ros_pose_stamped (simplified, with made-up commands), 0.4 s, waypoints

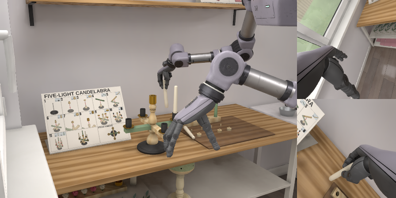R 403 -570 264, -10 -3 -99, 66 -75 -4, 8, tips 15 36 123, 22 59 125, 5 60 125, -12 43 56, -28 41 51. L 317 326 303, -15 17 -97, -99 4 16, 96, tips 15 12 123, 26 -105 124, 5 -106 125, -16 -106 122, -40 -102 103. Base. Camera 384 1024 618, 7 -96 -26, -100 -7 0
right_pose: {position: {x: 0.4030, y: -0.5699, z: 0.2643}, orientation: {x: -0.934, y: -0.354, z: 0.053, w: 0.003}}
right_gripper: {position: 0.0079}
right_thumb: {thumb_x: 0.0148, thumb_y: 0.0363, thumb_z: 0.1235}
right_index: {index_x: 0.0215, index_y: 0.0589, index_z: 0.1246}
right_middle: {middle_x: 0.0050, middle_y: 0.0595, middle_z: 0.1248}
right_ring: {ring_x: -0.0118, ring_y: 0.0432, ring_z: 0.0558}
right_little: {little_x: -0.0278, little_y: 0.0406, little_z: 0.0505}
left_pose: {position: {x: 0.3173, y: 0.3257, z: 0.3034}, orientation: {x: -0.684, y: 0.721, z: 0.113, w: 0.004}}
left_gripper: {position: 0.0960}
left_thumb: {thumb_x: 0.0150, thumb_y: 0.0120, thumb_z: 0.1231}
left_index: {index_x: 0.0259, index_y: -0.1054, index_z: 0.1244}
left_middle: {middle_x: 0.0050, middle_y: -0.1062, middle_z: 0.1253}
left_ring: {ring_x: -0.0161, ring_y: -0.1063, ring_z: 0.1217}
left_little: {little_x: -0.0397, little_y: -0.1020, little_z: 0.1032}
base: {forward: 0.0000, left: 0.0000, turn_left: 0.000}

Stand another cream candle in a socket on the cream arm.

right_pose: {position: {x: 0.4799, y: -0.4826, z: 0.3049}, orientation: {x: -0.841, y: -0.541, z: 0.021, w: 0.004}}
right_gripper: {position: 0.0000}
right_thumb: {thumb_x: 0.0197, thumb_y: 0.0716, thumb_z: 0.1053}
right_index: {index_x: 0.0195, index_y: 0.0398, index_z: 0.1166}
right_middle: {middle_x: 0.0050, middle_y: 0.0396, middle_z: 0.1139}
right_ring: {ring_x: -0.0117, ring_y: 0.0428, ring_z: 0.0558}
right_little: {little_x: -0.0276, little_y: 0.0406, little_z: 0.0504}
left_pose: {position: {x: 0.3175, y: 0.3258, z: 0.3035}, orientation: {x: -0.684, y: 0.721, z: 0.112, w: 0.003}}
base: {forward: -0.0001, left: -0.0001, turn_left: 0.000}
